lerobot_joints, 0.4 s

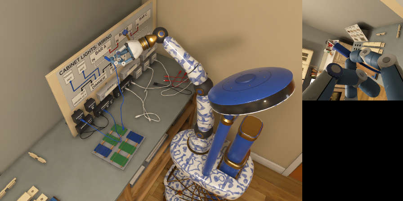R joints -1 4 3 52 55 71 135, 494 228 656, 51 82 -26, -15 -22 -97, 12, tips 0 28 100, 7 0 142, -7 0 142. Torso joints 477. Base. Camera -136 832 1360, 37 -54 -76, -83 -56 0
{"j1.pos": -1.3, "j2.pos": 4.0, "j3.pos": 3.3, "j4.pos": 52.2, "j5.pos": 55.1, "j6.pos": 70.8, "j7.pos": 135.4, "grip.pos": 8, "thumb_x.pos": 0.0, "thumb_y.pos": 28.2, "thumb_z.pos": 100.5, "index_x.pos": 6.7, "index_y.pos": 0.1, "index_z.pos": 141.9, "middle_x.pos": -6.8, "middle_y.pos": 0.2, "middle_z.pos": 142.0, "t1.pos": 477.4, "forward.pos": 0.0, "left.pos": 0.0, "turn_left.pos": 0.0}

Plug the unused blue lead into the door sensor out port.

{"j1.pos": -1.3, "j2.pos": 3.7, "j3.pos": 3.3, "j4.pos": 52.6, "j5.pos": 55.3, "j6.pos": 70.4, "j7.pos": 135.2, "grip.pos": 9, "thumb_x.pos": 0.0, "thumb_y.pos": 28.3, "thumb_z.pos": 100.4, "index_x.pos": -8.3, "index_y.pos": -3.0, "index_z.pos": 132.2, "middle_x.pos": 5.1, "middle_y.pos": -0.5, "middle_z.pos": 135.5, "t1.pos": 477.4, "forward.pos": 0.1, "left.pos": 0.5, "turn_left.pos": 0.0}
